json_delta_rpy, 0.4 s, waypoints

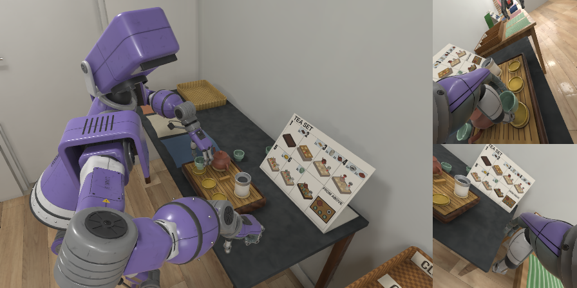R 381 -305 938, -1 0 -100, 95 32 -1, 74, tips 15 2 125, 23 92 126, 6 91 125, -10 40 66. L 344 163 870, 0 0 -100, -59 80 0, 44, tips 15 -16 124, 24 -76 126, 6 -76 126, -10 -43 56. Base. Camera 185 -762 1636, 19 79 -59, 98 -21 3

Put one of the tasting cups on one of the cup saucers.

{"right": {"position": {"x": -0.2, "y": 0.1, "z": 0.0}, "rotation": {"roll": 0.1, "pitch": 0.0, "yaw": 0.0}, "grip": 0.78, "thumb": {"thumb_x": 0.0, "thumb_y": 0.1, "thumb_z": 0.0}, "index": {"index_x": -0.1, "index_y": 0.0, "index_z": 0.0}, "middle": {"middle_x": 0.0, "middle_y": 0.2, "middle_z": 0.0}, "ring": {"ring_x": -0.1, "ring_y": 0.6, "ring_z": -0.5}}, "left": {"position": {"x": 31.9, "y": -123.8, "z": 0.4}, "rotation": {"roll": 0.0, "pitch": -0.1, "yaw": -5.1}, "grip": 0.31, "thumb": {"thumb_x": 0.6, "thumb_y": -11.6, "thumb_z": -1.2}, "index": {"index_x": -0.7, "index_y": 5.3, "index_z": -0.4}, "middle": {"middle_x": -0.2, "middle_y": 5.1, "middle_z": -1.4}, "ring": {"ring_x": 0.0, "ring_y": 0.4, "ring_z": 0.3}}, "base": {"forward": 0.0, "left": 0.1, "turn_left": 0.0}}
